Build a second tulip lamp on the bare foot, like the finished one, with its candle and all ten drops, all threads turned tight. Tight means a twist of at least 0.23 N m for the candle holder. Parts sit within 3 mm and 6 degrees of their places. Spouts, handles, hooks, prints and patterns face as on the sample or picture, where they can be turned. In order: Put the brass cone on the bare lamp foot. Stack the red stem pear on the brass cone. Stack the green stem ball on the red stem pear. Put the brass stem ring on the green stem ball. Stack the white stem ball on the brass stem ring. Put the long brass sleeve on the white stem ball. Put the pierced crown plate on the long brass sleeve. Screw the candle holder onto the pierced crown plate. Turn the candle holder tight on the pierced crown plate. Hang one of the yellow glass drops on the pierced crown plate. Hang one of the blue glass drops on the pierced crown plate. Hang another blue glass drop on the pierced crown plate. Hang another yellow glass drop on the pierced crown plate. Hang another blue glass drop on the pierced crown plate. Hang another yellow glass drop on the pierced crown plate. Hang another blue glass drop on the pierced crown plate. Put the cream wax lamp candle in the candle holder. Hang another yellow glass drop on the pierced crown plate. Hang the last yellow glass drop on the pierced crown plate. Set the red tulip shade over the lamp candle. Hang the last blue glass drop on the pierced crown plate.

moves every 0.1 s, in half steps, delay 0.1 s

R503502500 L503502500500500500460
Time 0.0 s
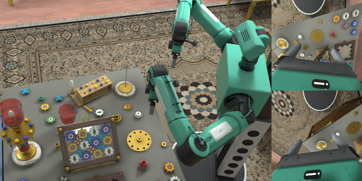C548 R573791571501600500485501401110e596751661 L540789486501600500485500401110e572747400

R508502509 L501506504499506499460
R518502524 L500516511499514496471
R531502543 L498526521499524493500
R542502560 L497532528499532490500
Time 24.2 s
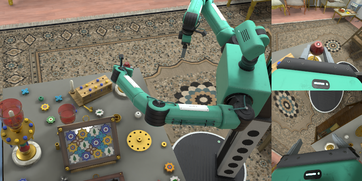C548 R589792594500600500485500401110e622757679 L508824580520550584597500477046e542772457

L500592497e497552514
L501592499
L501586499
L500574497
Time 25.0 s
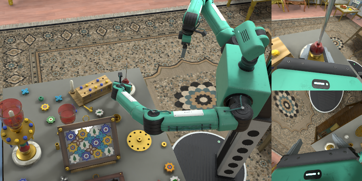C548 R589792594500600500485500401110e622758679 L508855580520550584597500477056e543792461

L503500497
hold
hold
hold
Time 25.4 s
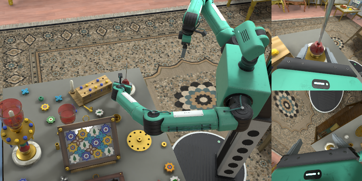C548 R589792594500600500485500401110e622758679 L508855580520550584597500477061e543792461

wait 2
L499496490
L496490482
L495482472
L496476465
L493458459e499460470
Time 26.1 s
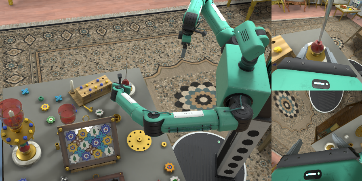C548 R589792594500600500485500401110e622758679 L507852576520550584597500477061e543789456

L493438459e500446466
L496414473
L503400489
L503388497
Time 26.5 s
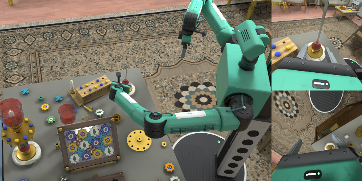C548 R589792594501600500485500401110e622757679 L505837569520550585597501477061e543777449

L503388500
L503384500500500500500e509422497
L503388497e511422500
L504388499
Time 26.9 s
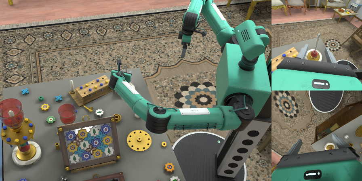C548 R589792594501600500485500401110e622757679 L506812570520550584597500477061e545760447

L503394497500500500500
L503408497
L503434497
L501466499
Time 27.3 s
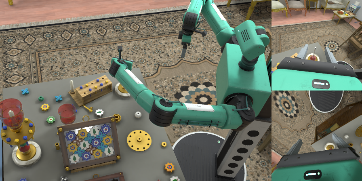C548 R589792594500600500485500401110e622757679 L506790569520550584597500477061e548750447

hold
hold
L503502497
hold
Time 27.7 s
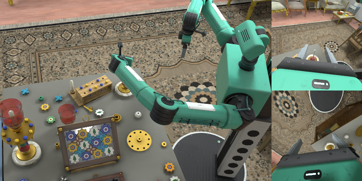C548 R589792594500600500485500401110e622757679 L505788569520550584597500477061e548750447

B500497502
B501491506
B501485511
B501479515
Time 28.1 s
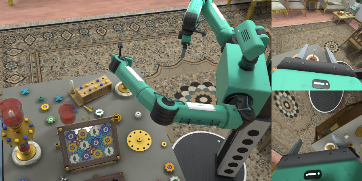C548 R588791595500600500486500401110e619757681 L505788569519550585598500478061e549750448

B502473519
B503467523
R501502501 B503461527
B504456531
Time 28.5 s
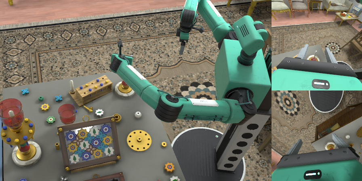C548 R585791602500600500492500400110e610757691 L504788572514550586599500484061e555750454

B505451535
B505447538
B505442541
B506439542
